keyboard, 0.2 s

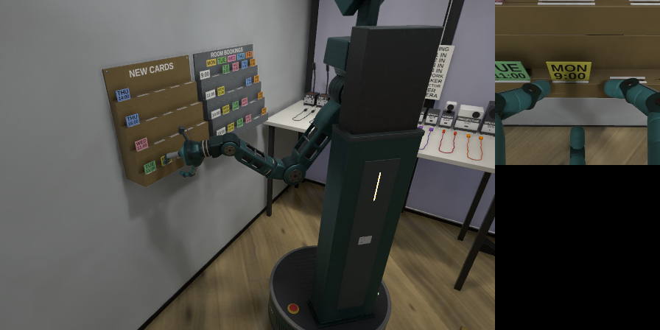R -273 516 1008, -68 57 45, 72 41 56, 67, tips 0 -42 152, 36 21 152, -36 21 152. Base. Camera 1367, 0 46 89, 100 1 0

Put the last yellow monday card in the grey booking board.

> a14 f4 w2
